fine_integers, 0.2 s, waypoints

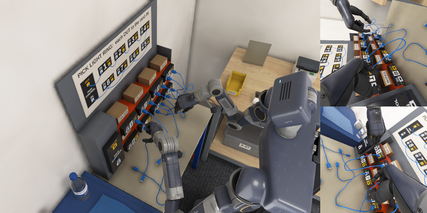R 476 -160 270, 32 -7 -94, 69 70 18, 16, tips 15 25 124, 15 68 125, 6 44 74, -10 40 66, -21 39 60. L 554 66 285, 70 12 -71, -18 98 -1, 22, tips 15 -21 124, 15 -73 126, 6 -43 74, -10 -40 66, -21 -39 59. Base. Camera 194 637 1280, 30 -58 -76, -89 -46 1
47618,-16013,27044,10995,25888,909,1575,1490,2509,12432,1522,6805,12527,630,4364,7433,-966,3986,6619,-2140,3904,5953,55395,6558,28524,-2110,23456,774,2180,1550,-2134,12427,1526,-7292,12586,639,-4337,7402,-967,-4026,6553,-2144,-3927,5916,0,0,0

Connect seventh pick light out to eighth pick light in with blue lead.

46918,-16117,26114,13140,25807,1051,1593,1512,2488,12458,1510,6832,12546,621,4377,7406,-972,4038,6601,-2119,3873,5941,54475,8649,26753,-3832,23300,1560,2164,1571,-2119,12424,1558,-7312,12501,635,-4357,7372,-969,-4030,6566,-2136,-3926,5893,5,1,1
